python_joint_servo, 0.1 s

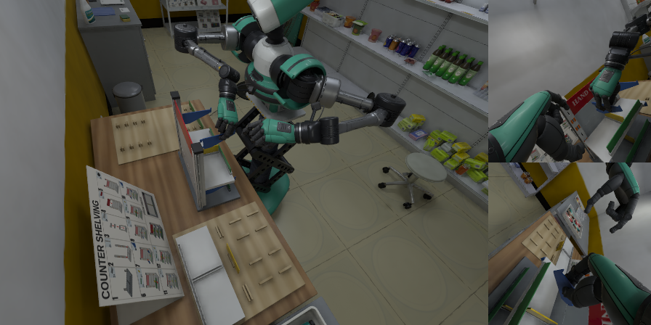R joints 101 9 -90 115 56 -59 24, 346 200 1004, 39 3 -92, 7 99 7, 0, tips 15 39 124, 23 51 125, 6 52 125, -10 42 56, -22 42 51. L joints 100 139 -83 135 -31 51 130, 301 350 1098, 34 -40 -85, -75 43 -51, 47, tips 16 -4 123, 15 -89 124, 6 -44 74, -10 -40 66, -21 -39 60. Torso joints 250. Base. Camera 603 780 1582, -35 -56 -75, -89 44 9
right.servo_j([1.755, 0.150, -1.577, 1.999, 0.981, -1.023, 0.425])
right.gripper.move(0.000)
right.move_thumb(0.015, 0.039, 0.124)
right.move_index(0.023, 0.051, 0.125)
right.move_middle(0.006, 0.052, 0.125)
right.move_ring(-0.010, 0.042, 0.056)
right.move_little(-0.022, 0.042, 0.051)
left.servo_j([1.739, 2.428, -1.450, 2.358, -0.548, 0.892, 2.268])
left.gripper.move(0.047)
left.move_thumb(0.016, -0.004, 0.123)
left.move_index(0.015, -0.089, 0.124)
left.move_middle(0.006, -0.044, 0.074)
left.move_ring(-0.010, -0.040, 0.066)
left.move_little(-0.021, -0.039, 0.060)
torso.move(0.250)
base.move(0.000, 0.000, 0.000)

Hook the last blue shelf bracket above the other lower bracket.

right.servo_j([1.756, 0.134, -1.578, 1.984, 0.983, -1.026, 0.424])
right.move_thumb(0.017, 0.056, 0.117)
right.move_index(0.021, 0.042, 0.122)
right.move_middle(0.005, 0.043, 0.120)
right.move_ring(-0.010, 0.042, 0.057)
right.move_little(-0.021, 0.042, 0.051)
left.servo_j([1.743, 2.427, -1.461, 2.343, -0.544, 0.901, 2.256])
left.move_thumb(0.015, -0.005, 0.123)
base.move(0.000, 0.006, 0.000)
